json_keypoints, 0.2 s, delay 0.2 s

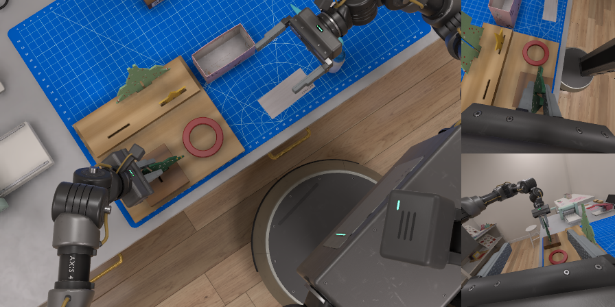R 441 -98 266, 13 99 -7, 98 -14 -15, 110. L 497 232 151, -11 -51 -86, -98 21 0, 18. Base. Camera 280 198 1415, 9 -8 -99, -72 -70 -1
{"right": {"points": [425.4, -216.8, 274.8, 377.0, -89.2, 275.9, 504.4, -106.9, 256.8]}, "left": {"points": [510.1, 292.9, 253.9, 478.3, 236.3, 151.3, 515.2, 228.2, 151.2]}, "base": [0.0, 0.0, 0.000]}

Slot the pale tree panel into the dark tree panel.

{"right": {"points": [425.4, -216.7, 274.8, 377.0, -89.1, 275.9, 504.4, -106.8, 256.9]}, "left": {"points": [511.9, 301.3, 267.7, 477.1, 245.4, 165.0, 519.8, 236.1, 165.0]}, "base": [0.1, 0.0, -0.001]}
